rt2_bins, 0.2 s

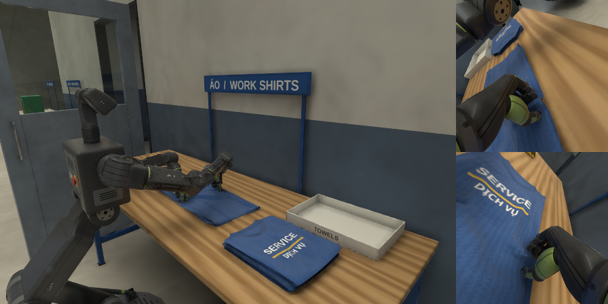R 619 -12 18, 8 0 -100, 14 99 2, 35, tips 15 12 124, 21 64 126, 4 61 125, -12 62 121, -28 60 109. L 391 -12 18, -1 0 -100, -2 100 0, 27, tips 15 -22 125, 21 -63 126, 4 -64 125, -13 -60 121, -28 -61 109. Base. Camera -243 -1181 619, 61 75 -26, 77 -64 -3

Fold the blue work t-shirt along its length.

0 128 128 128 128 128 128 179 128 128 128 128 124 127 128 126 128 128 126 128 128 125 128 128 128 128 128 128 128 216 127 126 128 128 131 128 128 130 128 128 130 128 128 131 128 128 128 128
